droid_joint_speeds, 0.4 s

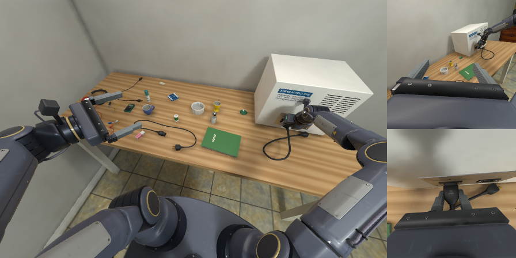R joints 24 52 21 64 139 -38 3, 702 -342 85, 49 3 -87, 6 -100 1, 34. L joints 32 -37 -23 126 58 78 55, 276 298 408, 84 -52 -15, -54 -77 -33, 110. Torso joints 528. Base. Camera 43 22 696, 60 18 -78, 29 -96 0

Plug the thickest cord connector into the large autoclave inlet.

[-0.01, 0.06, 0.03, -0.12, 0.01, -0.03, -0.04, 0.78, 0.00, 0.00, 0.00, 0.00, 0.00, 0.00, 0.00, 0.00, 0.000, -0.001, 0.000, -0.002]
